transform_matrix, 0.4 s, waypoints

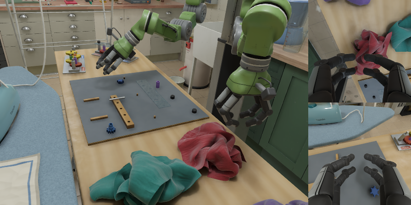R 604 6 104, 70 -17 -70, -24 -97 0, 22, tips 18 -19 147, 18 19 147, -18 18 146, -18 -18 146. L 378 535 124, 0 0 -100, 95 -32 0, 17, tips 18 16 131, 18 -16 131, -18 -16 130, -18 16 130. Base. Camera 787 893 454, -37 -79 -49, -91 40 4
right matrix: 0.677 -0.237 0.697 0.604 -0.162 -0.972 -0.172 0.006 0.718 0.004 -0.696 0.104; gripper: 0.022; thumb: 0.018 -0.019 0.147; index: 0.018 0.019 0.147; middle: -0.018 0.018 0.146; ring: -0.018 -0.018 0.146
left matrix: 0.319 0.948 0.002 0.378 0.948 -0.319 0.003 0.535 0.004 0.001 -1.000 0.124; gripper: 0.017; thumb: 0.018 0.016 0.131; index: 0.018 -0.016 0.131; middle: -0.018 -0.016 0.130; ring: -0.018 0.016 0.130
base: 0.000 0.000 0.000

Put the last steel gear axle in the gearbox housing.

right matrix: 0.621 -0.008 0.784 0.571 -0.004 -1.000 -0.008 0.138 0.784 0.002 -0.621 0.075; thumb: 0.018 -0.019 0.146; index: 0.018 0.018 0.146; middle: -0.018 0.019 0.146; ring: -0.018 -0.019 0.146
left matrix: 0.319 0.948 0.003 0.378 0.948 -0.319 0.003 0.535 0.004 0.001 -1.000 0.124
